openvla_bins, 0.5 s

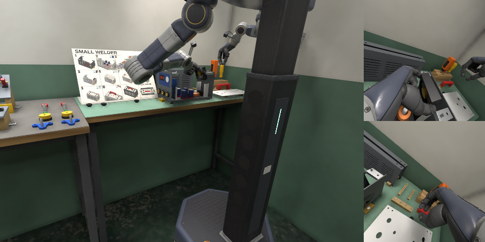R 277 -394 1345, -5 94 34, -55 -31 78, 8, tips 14 35 124, 23 58 125, 6 59 125, -10 40 66, -22 39 60. L 107 -309 1228, 74 28 61, 52 32 -79, 50, tips 16 -3 125, 15 -91 125, 6 -45 62, -10 -43 56, -22 -42 51. Base. Camera 1104, 5 -94 -34

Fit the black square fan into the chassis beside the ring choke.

128 128 128 128 128 128 23 128 128 128 128 128 128 128 128 128 128 128 128 128 128 128 130 131 130 128 129 127 94 128 128 128 128 128 128 128 128 128 128 128 128 128 128 128 128 128 128
